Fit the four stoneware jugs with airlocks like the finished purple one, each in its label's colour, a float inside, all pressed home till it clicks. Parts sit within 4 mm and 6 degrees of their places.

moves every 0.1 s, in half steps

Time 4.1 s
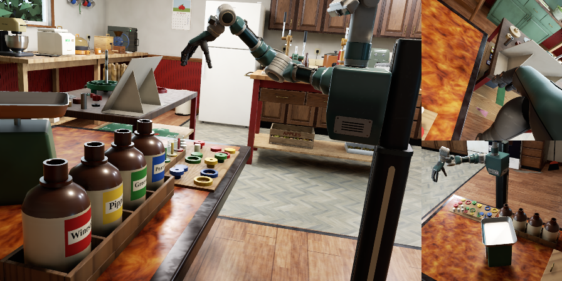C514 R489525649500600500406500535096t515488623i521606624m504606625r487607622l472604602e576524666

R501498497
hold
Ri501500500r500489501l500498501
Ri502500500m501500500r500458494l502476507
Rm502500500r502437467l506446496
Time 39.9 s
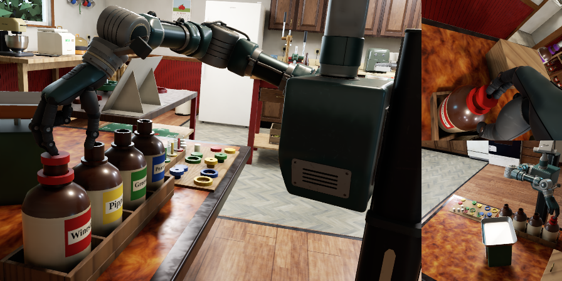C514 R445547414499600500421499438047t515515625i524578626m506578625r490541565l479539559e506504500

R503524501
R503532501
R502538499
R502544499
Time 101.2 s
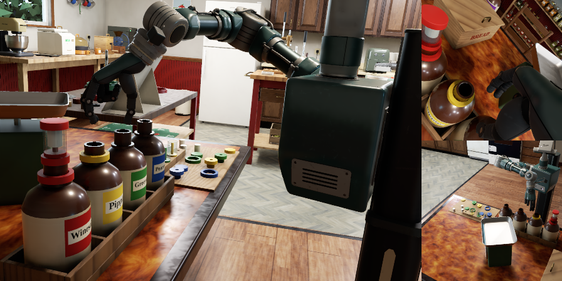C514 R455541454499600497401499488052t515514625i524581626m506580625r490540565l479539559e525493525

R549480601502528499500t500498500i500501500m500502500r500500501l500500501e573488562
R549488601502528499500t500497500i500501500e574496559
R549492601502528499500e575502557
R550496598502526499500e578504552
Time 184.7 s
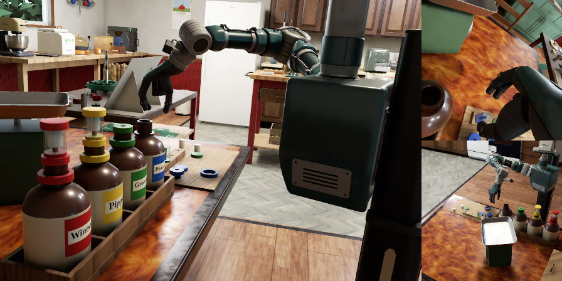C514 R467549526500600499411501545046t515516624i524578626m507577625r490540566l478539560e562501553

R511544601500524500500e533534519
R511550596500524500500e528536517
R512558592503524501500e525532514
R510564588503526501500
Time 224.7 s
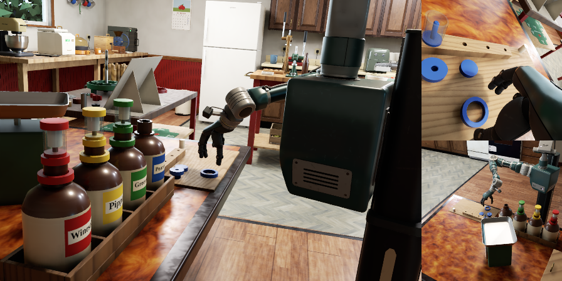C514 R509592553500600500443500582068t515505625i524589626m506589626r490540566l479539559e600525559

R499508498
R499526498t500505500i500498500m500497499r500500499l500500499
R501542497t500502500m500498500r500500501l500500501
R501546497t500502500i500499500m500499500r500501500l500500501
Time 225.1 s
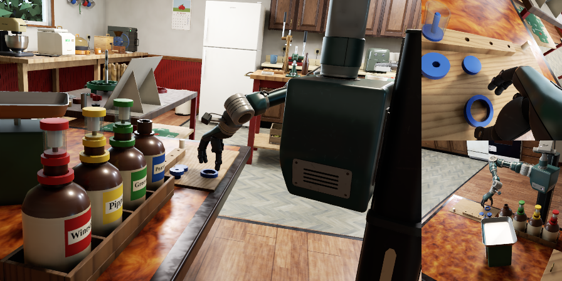C514 R509598553500600500444500583064t515508625i523587626m506587625r490540566l479539560e598526559

R501540497t500506500i500496500m500497500r500501498l500500499
R499530498t500501500i500499500m500499500r499500500l501500500
R499518498t499499500r500499501
R501508497l500500501
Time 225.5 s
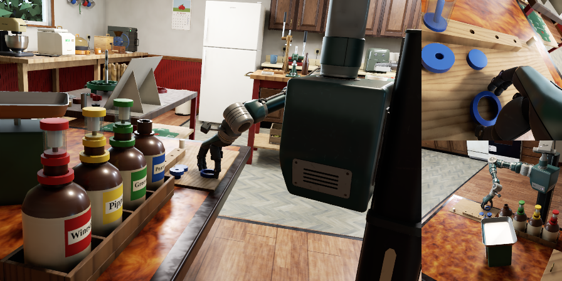C514 R508604553500600500444500583061t515509625i524586626m506585625r490540566l479539560e596527560

hold
Rt500499500
Rt500505500i500495500m500494500
Rt500511500i500489500m500488500
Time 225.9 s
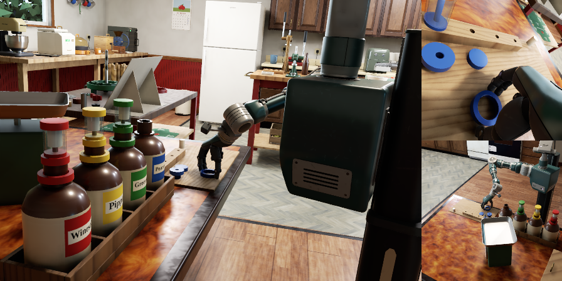C514 R509604553500600500444500583057t515511625i524583626m506583625r490540566l479539560e597528560

Rt500506500i500493500m500492500
Ri500499500m500500499r500501499l500500499
Rt501507499m500500499r500500497l501500497
hold
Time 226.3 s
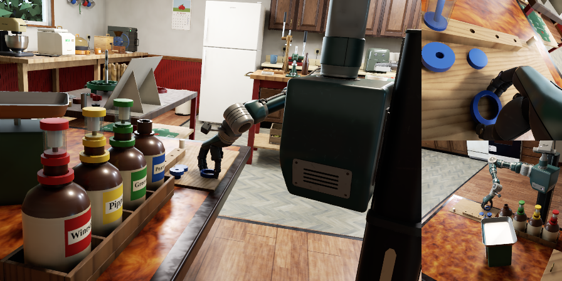C514 R509604553500600500444500583053t515513625i524582626m506581625r490540564l479539558e597528560

Rt501508499i500496500m500496500r500500497l501500497
Rr500500497
Rt500506500r500500497l500500498
Ri499495499r500500497l500500498
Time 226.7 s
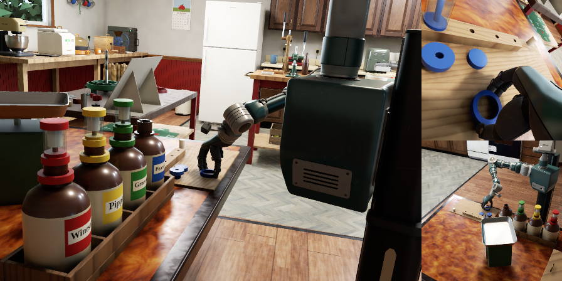C514 R509604553500600500444500583052t515513624i524581626m506580625r490540561l479539555e597528560

hold
R499494498t500508499r500501498l500501498
R498472494
R494444490
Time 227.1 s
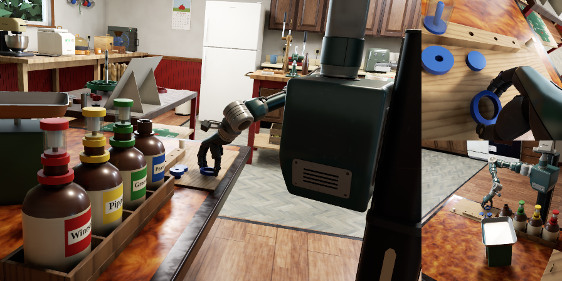C514 R508601553500600500444500583052t515513624i523581625m506580625r491541559l479540553e597527559

R482418475502496499500r499501499l500501499
R466404462502492499500
R455402449502486499500
R448406443500484500500
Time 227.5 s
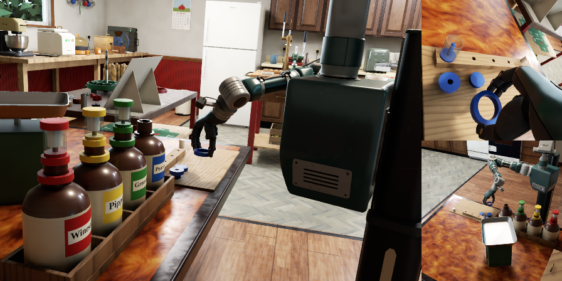C514 R501582545500600501438500579052t515513624i523581625m506580625r490541558l478541552e593522560

R446410437500482500500
R445412435500482500500e438450494
R443414434500484500500e434448491
R440416433500484500500e432446485
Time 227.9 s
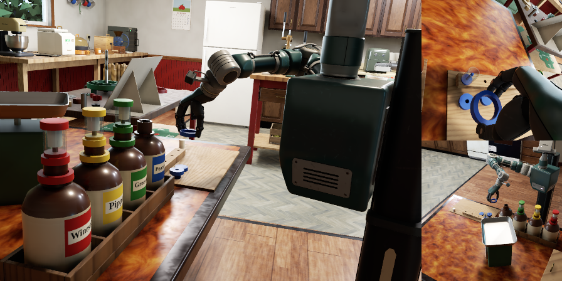C514 R490564532500600501429500571052t515513624i523581625m506580625r490541558l478541552e580512558

R439420431500484500500e430448480
R439422429500482500500e431450475
R438426427500482500500e429454471
R435430424500482500500e428456468
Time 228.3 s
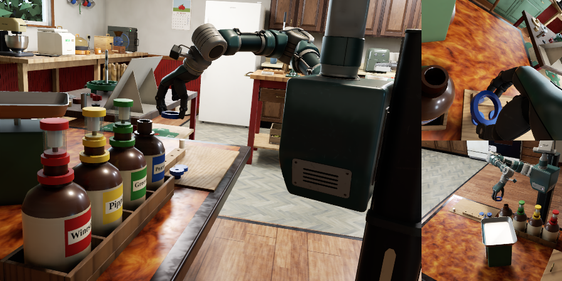C514 R477549518500600501421500562052t515513624i523581625m506580625r490541558l478541552e565501553

R432434423500484500500e426460462
R433440425498484501500e429464459
R443458434498488501500e438474462
R456474446501492502500
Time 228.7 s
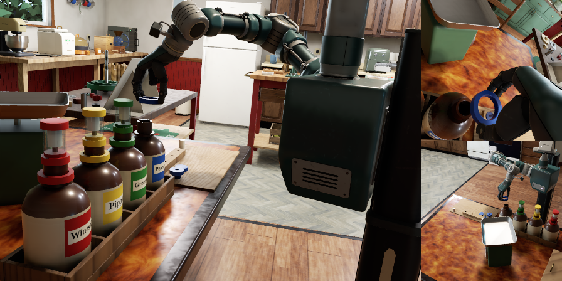C514 R465538503501600500416500554052t515513624i523581625m506580625r490541558l478541552e551494545

R475490469501496502500
R491496486
hold
hold
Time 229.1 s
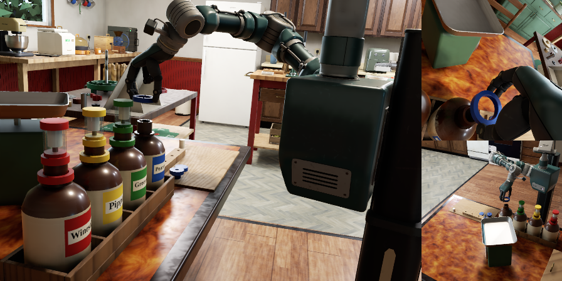C514 R463537501500600500415500553052t515513624i523581625m506580625r490541558l478541552e547493542

hold
R503514497
R505530496502500499500
R505544496503500497500
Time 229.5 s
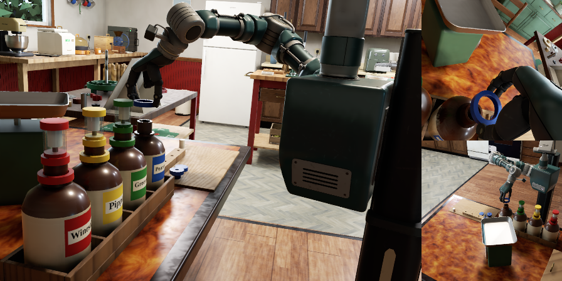C514 R463541501500600501415500553052t515513624i523581625m506580625r490541558l478541552e547494543

R504544494
R504538494502500499500
R502530495
R501524497
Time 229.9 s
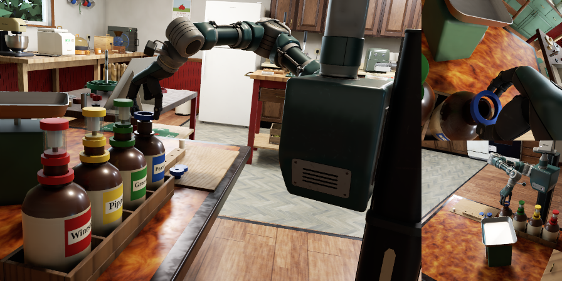C514 R463549501501600502415500553052t515513624i523581625m506580625r490541558l478541552e545497543

R501522497e495504498
R501526497
R500528496
R501530497
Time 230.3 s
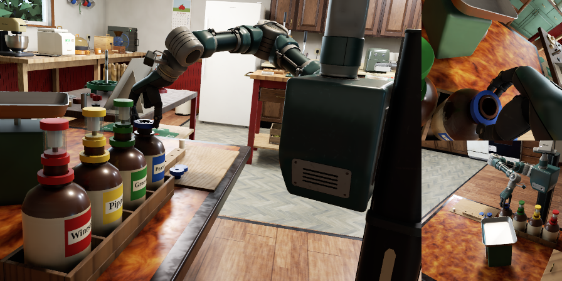C514 R463555500501600502415500553052t515513624i523581625m506580625r490541558l478541552e544498544

R501526497
R501516497
R500508496t500506499i500497500m500497499r500501500
Rt500502500i500499500m500499500
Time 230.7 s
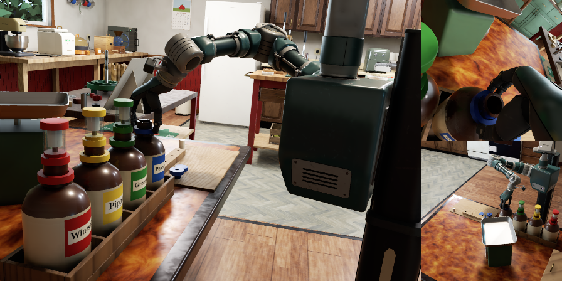C514 R463558500501600502415500553052t515513624i524581625m506580625r490542558l478541552e543500544

Rt500499500i500501500m500501500r500499500
R501500497t500499500i500501500m500501500r500499500
Rt500498500i500502500m500502500
Rt500498500i500503500m500503500
Rt500498500
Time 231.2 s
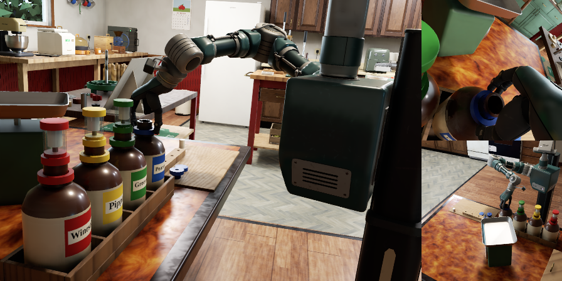C514 R463558500501600502415500553058t515510624i524584625m506583625r490541558l478541552e543500544

Ri500501500r500500503l500499503
Rr500499504l500499504
Rl500499502
Rr500500502l500500502
Rr500500502
Rr500500502l500500503
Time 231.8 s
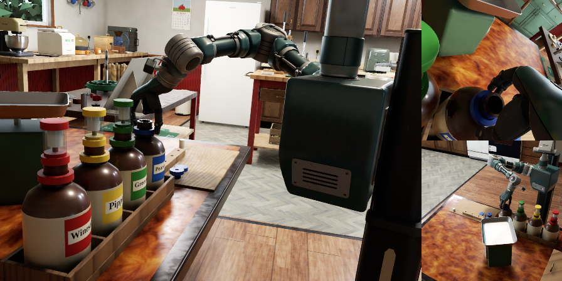C514 R463558500501600502415500553059t515510624i524585625m506584625r490540563l478540557e543500544

Rr500500502l501500502
R501486497t500502500i500499500m500499500r500500503l501499502
R501462497t500507500i500497500m500497500r500500501l501499500
R505444509502502499500t500502500i500499500m500499500r500500501l500499501
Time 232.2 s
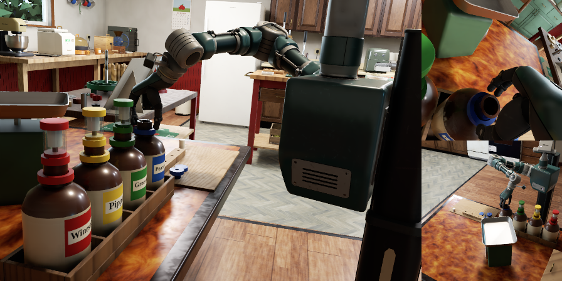C514 R463553501501600502415500553054t515513624i524583625m506582625r490540565l479539559e544499544

R515444528502504499500t500505500i500497500m500497500r500500499l500500499
R524466546500512500500t500498500i500499500m500499500r500500501l500500501e542488514
R528498551500524500500
R527524548500534500500m500501500
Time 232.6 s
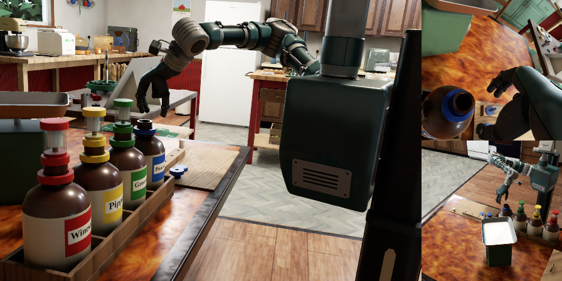C514 R468549510501600502422500562054t515513624i524581625m506581625r490540566l478539560e551497546

R523536545500538500500
R523540543501538502500
R525540542501538502500
R522542541501538502500
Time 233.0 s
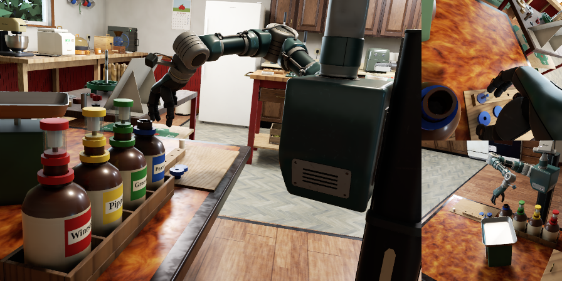C514 R473557519501600501441499581055t515512624i524582625m506582625r490540566l478539560e553500549

R521544539500538500500e500514506
R521546539500538500500
R521546537500536500500
R521548537500536500500
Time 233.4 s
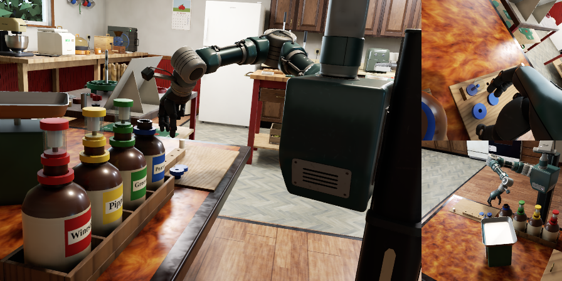C514 R477567528501600500464500593055t515512624i524582625m506582625r490540566l478539560e553503550

R520548535500538500500
R520548535501538502500
R518550531501538502500
R518552530500538500500e491524504
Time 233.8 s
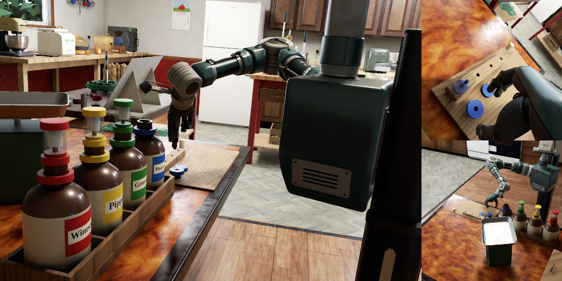C514 R480577535500600500490500600055t515512624i524582625m506582625r490540566l478539560e552509552

R517554528500536500500e487524501
R514552527500532500500e490526502
R513550523500524500500e493526503
R510536515500516500500e497520503
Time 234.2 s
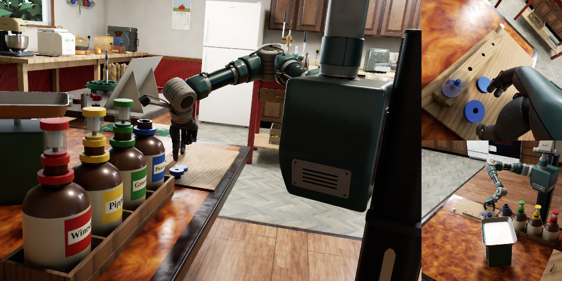C514 R483587541500600499511501599055t515512624i524582625m506582625r490540566l478539560e550514552

R507518506
hold
hold
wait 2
R499516496t500502500i500498500m500498500
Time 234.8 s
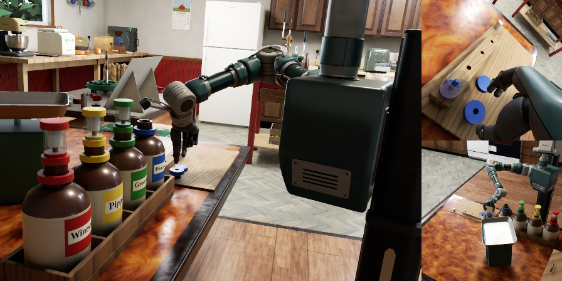C514 R483589542500600500512500599055t515512624i524582625m506582625r490540566l478539560e550515552

R499534496502500499500t500505500r500500499l501500499
R500546496t500502500m500498500r500501500l501500500
R500544496t500504500i500498500m500498500
R500534494t500499500i500499500m500499500r500500501
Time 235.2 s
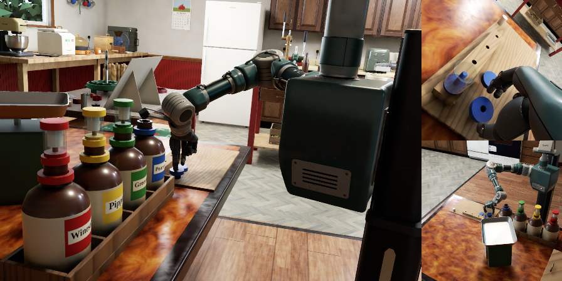C514 R483597541501600500512500599049t515515624i524579625m506579625r490541566l479539560e548519552

R500524496
R500512496
hold
R499498498
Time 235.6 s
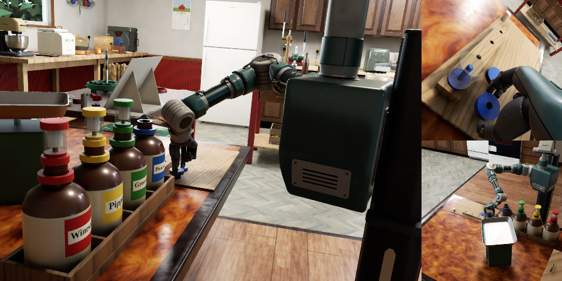C514 R483600541500600500512500599049t515514624i524579625m506579625r490540567l479539560e547521552

Rt500503500i500497500m500497500
Rt500508500i500492500m500491500
Rt500505500i500495500m500495500
Rt500505500r500500498l500500499
Rt501507499i500498500m500499499r500500497l500500497
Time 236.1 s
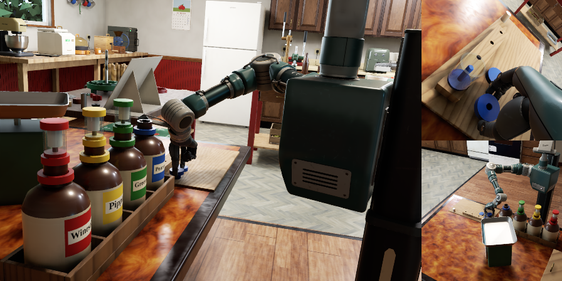C514 R483600541500600500512500599041t515518625i524574625m506574626r490540566l479539560e547521552

Rr500500497
Rt501508499i499496499m500496499r500500497l501500497
Rt500507499i499495499m500495499r500500497
Rr500500497l501501498
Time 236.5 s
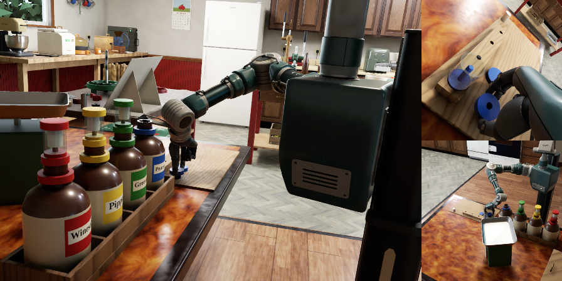C514 R483600541500600500512500599039t515520624i523574625m506574625r490540562l479539556e547521552

Rm500496499r500500497l500500498
R501484497
R500458496r500501498l500501498e506476500
R497432493500494500500e513462499
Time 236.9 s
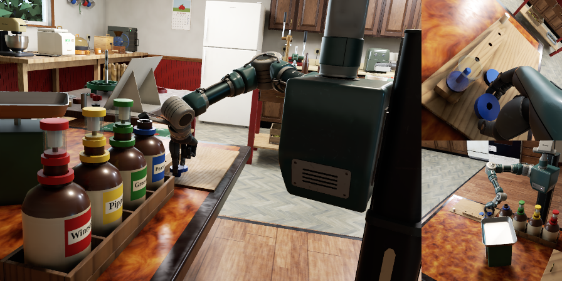C514 R483597541500600500512500599039t515520624i523574625m506573625r490540559l479539553e547519552

R494416485500482500500e519454499
R492412479500472500500r499501499l500501499
R489414476500466500500
R487420471500462500500
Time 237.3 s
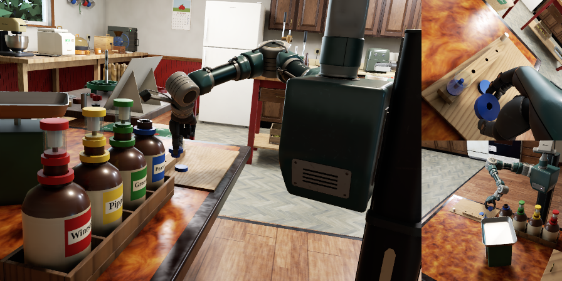C514 R481580538500600500496500600039t515520624i523574625m506573625r490541558l479541552e552511552

R485422465500460500500
R483424461500460500500e515464494
R481426460500460500500e512466493
R479428457500460500500e510468492
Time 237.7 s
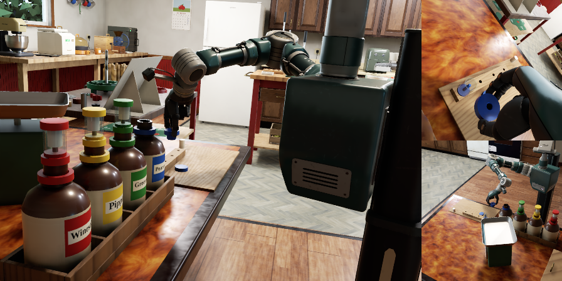C514 R478564531500600500468500595039t515520624i523574625m506573625r490542558l479541552e555503551

R478432455500460500500e505472490
R477432451500460500500
R476434449500460500500
R475438445500460500500
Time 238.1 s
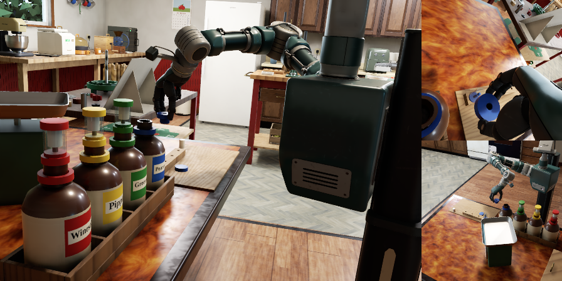C514 R473551521500600501443500582039t515520624i523574625m506573625r490542558l479541552e555498549

R474442444500460500500
R472448438500462500500
R469454435500462500500e478482483
R469470435500464500500e473486480
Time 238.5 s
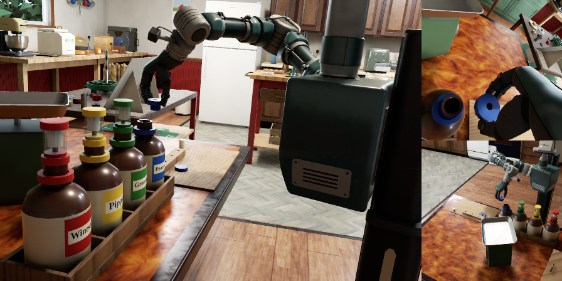C514 R468540509501600501423500563039t515520624i523574625m506573625r490542558l479541552e552494545

R470492439498472501500e469494482
R480506454498484501500
R491506476
R499500492500498500500
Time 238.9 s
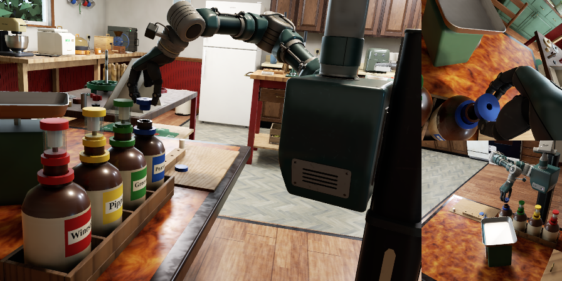C514 R463540500500600501415500552039t515520624i523574625m506573625r490542558l479541552e547493542

hold
hold
R502514499499500503500
R502526499
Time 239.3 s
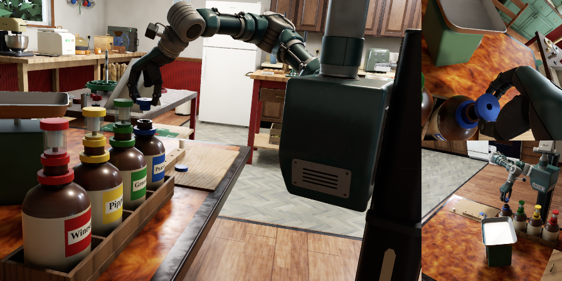C514 R463540500500600500414500552039t515520624i523574625m506573625r490542558l479541552e547493543

R503532501499500503500
R501526497
R501524497
R501522497
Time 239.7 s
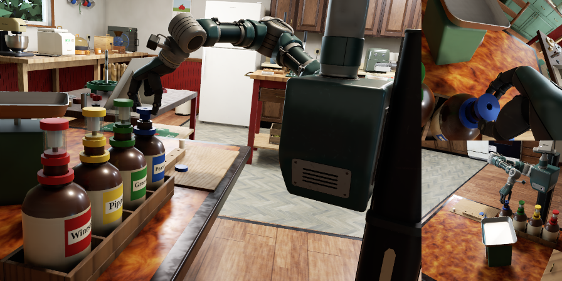C514 R463546501499600500414499552039t515520624i523574625m506573625r490542558l479541552e547496544

R501524497
R501522497t499505499i500497499m500498499r500501500
R501514497t500502500i500499500m500499500r500501500
Rt500499500i500501500m500501500r500499500
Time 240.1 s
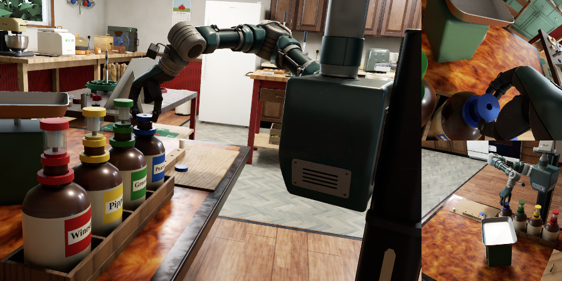C514 R463550501499600500414499552040t515519624i524574625m506574625r490542558l479541552e546498545

Ri500502500m500501500r500499500
Rt500498500i500502500m500502500
Rt500498500i500503500m500503500
Rt500498500i500501500
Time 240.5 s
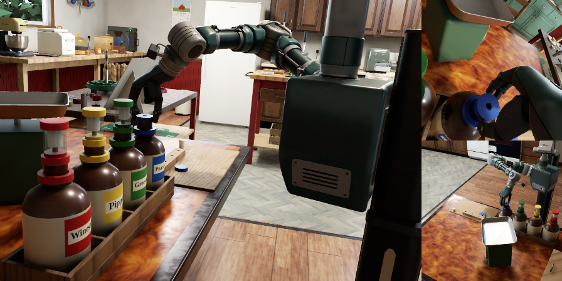C514 R464551501499600500415499552044t515517624i524577625m506576625r490541558l479541552e546498545

Rr500499503l500500503
R500496496r500499506l500499503
R502482495
R506470493501500497500r500500504l501498503
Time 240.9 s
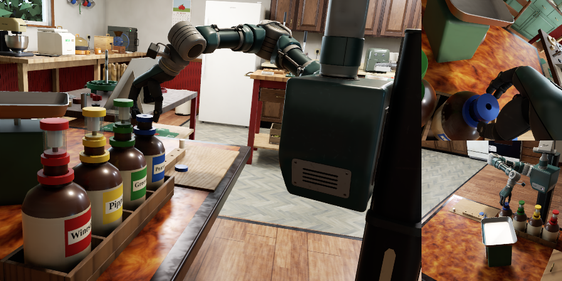C514 R464549501499600500415499552046t515516624i524577625m506578625r490540563l478540555e546498545

R518474487l501498503
R531488480r500500502e513486499
R530498482l500500502e513490501
R519504488
